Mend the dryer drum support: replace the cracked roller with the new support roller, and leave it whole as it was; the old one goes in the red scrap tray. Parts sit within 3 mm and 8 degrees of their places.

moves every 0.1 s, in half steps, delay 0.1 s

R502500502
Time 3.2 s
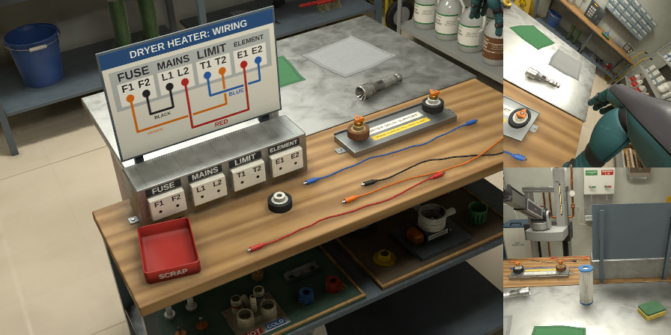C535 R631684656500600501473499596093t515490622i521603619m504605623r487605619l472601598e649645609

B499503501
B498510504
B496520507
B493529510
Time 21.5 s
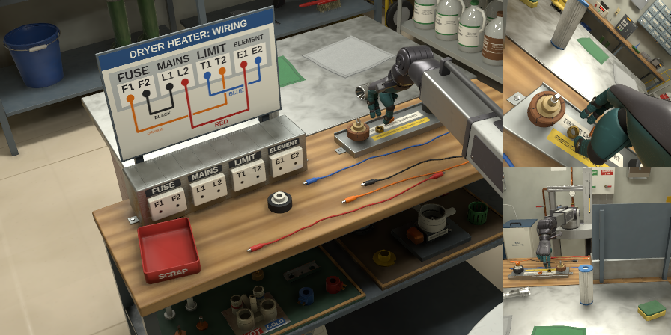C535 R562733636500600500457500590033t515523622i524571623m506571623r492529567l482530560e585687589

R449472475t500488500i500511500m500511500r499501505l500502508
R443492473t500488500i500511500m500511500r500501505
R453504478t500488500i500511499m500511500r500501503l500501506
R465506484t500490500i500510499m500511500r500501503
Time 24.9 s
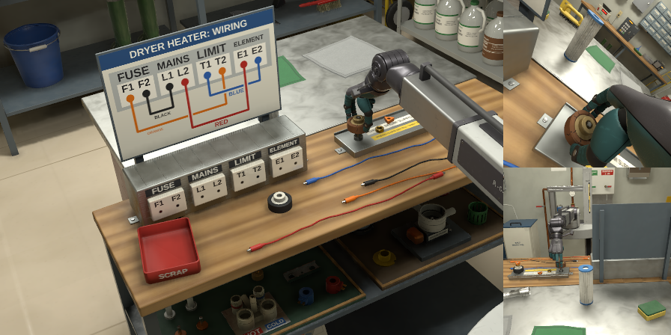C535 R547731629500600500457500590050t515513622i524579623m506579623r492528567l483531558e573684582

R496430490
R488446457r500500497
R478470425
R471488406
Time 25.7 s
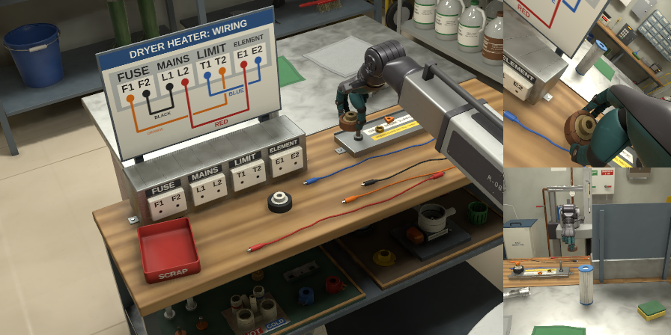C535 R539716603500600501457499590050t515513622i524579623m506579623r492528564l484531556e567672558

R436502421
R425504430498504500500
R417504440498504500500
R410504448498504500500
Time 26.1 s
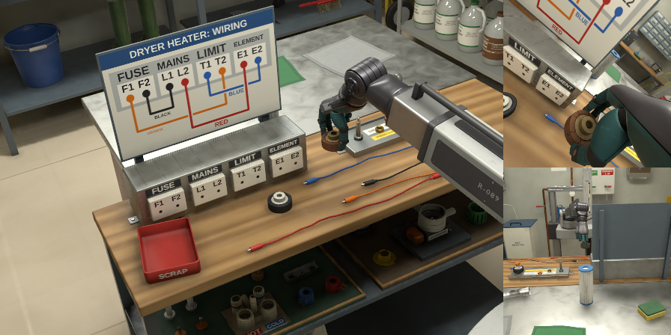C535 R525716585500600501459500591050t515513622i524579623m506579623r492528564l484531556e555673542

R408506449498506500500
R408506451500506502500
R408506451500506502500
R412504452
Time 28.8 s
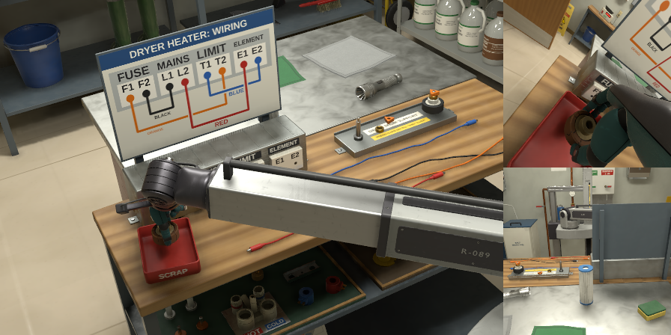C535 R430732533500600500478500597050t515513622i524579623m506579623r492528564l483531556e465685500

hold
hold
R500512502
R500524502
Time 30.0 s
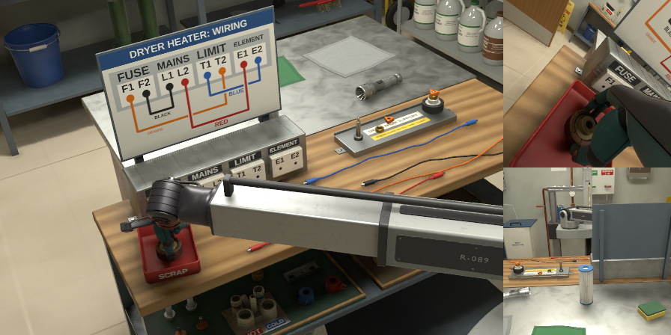C535 R430744533500600500479500598050t515513622i524579623m506579623r492528564l483531556e465696501

hold
Rt501510499i499494500m500495499r500500499
Rt499500500i499500500m500501500r500500499l500500499
Rt500499500i500501500r500500499l500500499
Rt500499500r499500500l500500501
Rt500499500i500501500m500501500r500500501l500500501
Rt500499500i500501500
Rt500495500i500505500m500505500l500500501
Rt501491499i500508500m500509500r500501505l500499505
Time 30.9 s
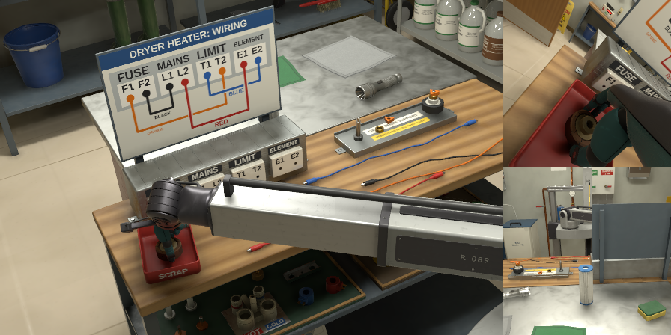C535 R430745533500600500479500598055t514511622i524581623m506581623r492528565l483531556e465696501

Rt501490499i500510499m500511500l500500510
Ri500508499m500509500r499503507l500500507
Rt500497500r499502507l500500506
Rr499502506l500502507
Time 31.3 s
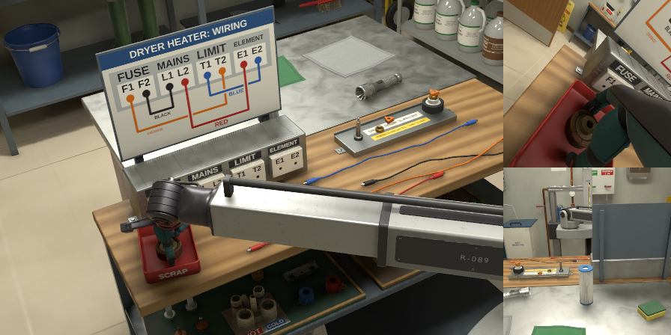C535 R430745533500600500479500598075t515501622i524591622m506592623r492529571l483530563e465696501

R502492502
R502478502r500501502
R502458502r500500501l500501502
R500440502
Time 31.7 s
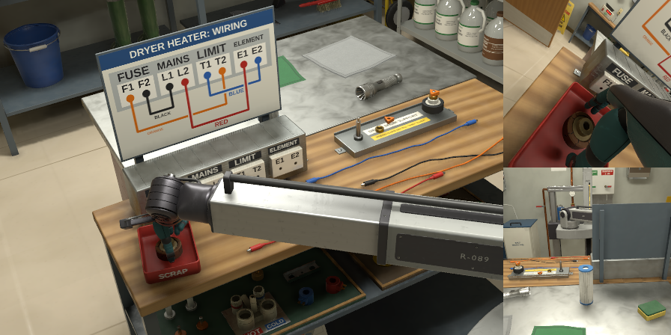C535 R430742533500600500479500598078t515501622i524594622m506594623r491532577l482532569e465694501

R514432509500498500500
R539436524500496500500
R562454539498494500500
R578482548498492500500
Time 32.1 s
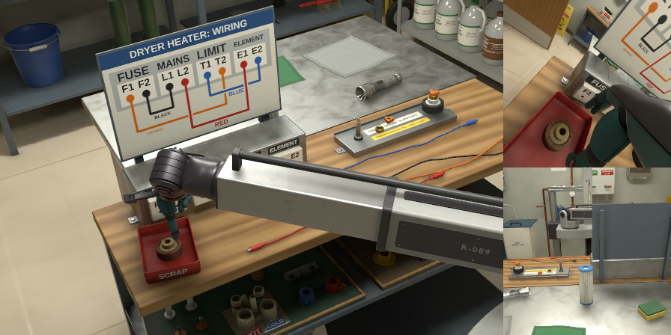C535 R436727537500600500477500597078t515501622i524594622m506594623r491532578l482532570e469682503

R587498554500490500500
R589504554500490500500
R589504554500492500500
R589502554500492500500
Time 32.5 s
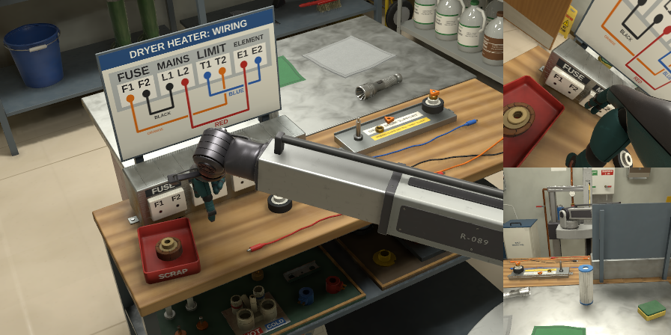C535 R455727548499600500469500595078t515501622i524594622m506594623r491532578l482532570e488681512

R587502554500490498500
R589504554500490498500
R587504554500492500500
R589502554500492500500
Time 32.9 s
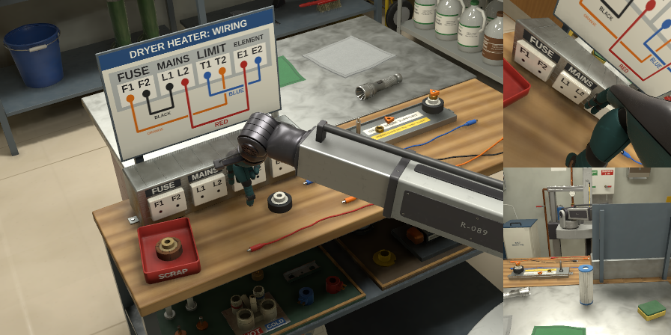C535 R475728559500600500463500593078t515501622i524594622m506594623r491532578l482532570e508681522

R582510550500492500500
R568528541500494500500
R545540528500496500500
R523540515
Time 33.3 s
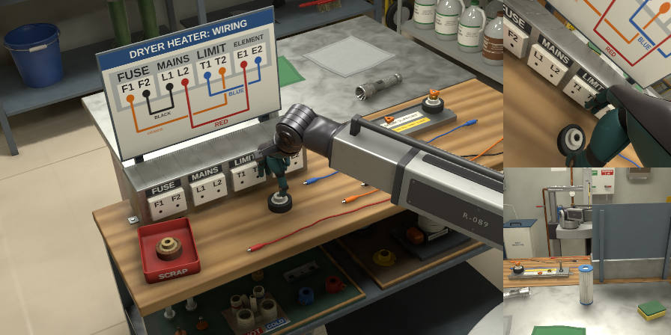C535 R491732569499600500458500591078t515501622i524594622m506594623r491532578l482532570e525684530

R508526506
R502512502
hold
hold
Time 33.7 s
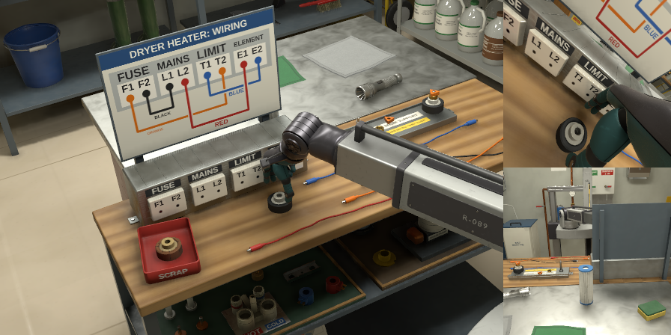C535 R493737570500600500457500590078t515501622i524594622m506594623r491532578l482532570e528690531

R502512500t500501500i500493501m500499500
R502524498t500504500i500489501m500495500
R500526498t500504500
R502524500t500504500i500493500m501495500
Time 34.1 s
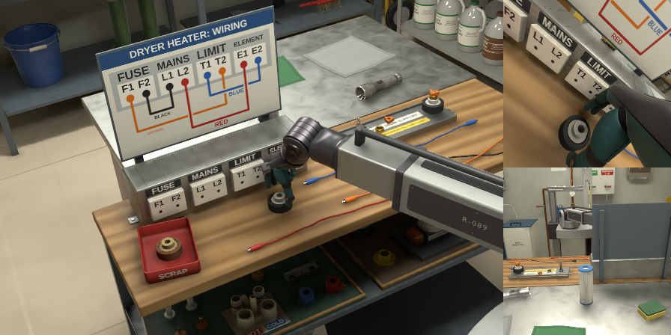C535 R493740569500600500457500590071t515503622i524586623m506591623r491532578l482532570e528692531

R502520500t500504500i500495500m501495500
R500516502t500504500i500494500m500495500
R500512502t500504500i500499500m500495500
R502508502t500504500m500495500
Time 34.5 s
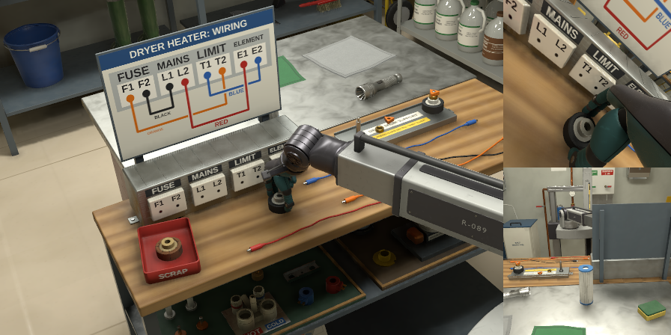C535 R493745569500600500457500590059t515508622i524579623m506585623r491532578l482532570e528696531

R502504500t500504500m500495500
Rt500504500m500495500
Rt500505500m500494500
Rt500501500i499499500m500499500
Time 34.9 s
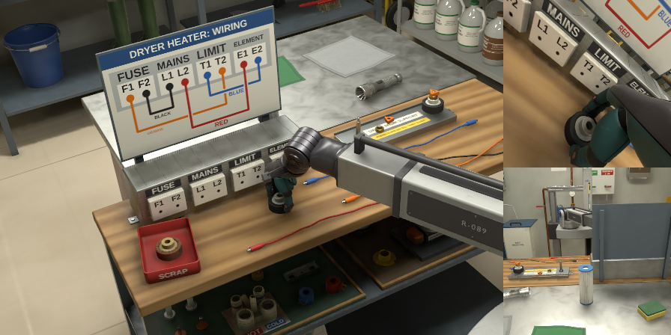C535 R493745569500600500457500590053t515512622i524581623m506580623r491532578l482532570e528697530

Rt500507499i499495500m500496499r500499498l501500500
Rt501515498i499492500m500493498r500499496l501499497
Rt501519497i499490500m500490498l502499496
Rr500499496
Rt501519496i499489499m500489497r500499496l502499496
Rr500499496l501499496
Rr500499496l501499496
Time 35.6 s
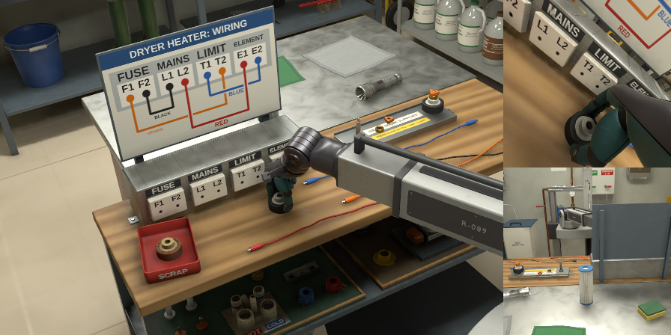C535 R493745569500600500457500590050t515514622i524579623m507579623r492530574l483531565e528696530

Ri499490499m499489498r500499496l501500496
R502498502r500499496
R502486502r500499496l500500498
R500470502r500499496l500500498
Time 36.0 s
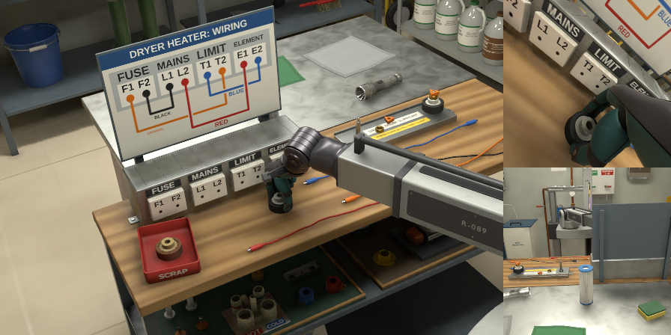C535 R493745569500600500457500590050t515514622i524579623m506579623r492529570l484530560e529696530

R500448502
R504430504r500500496l500501499
R516420509
R531418518
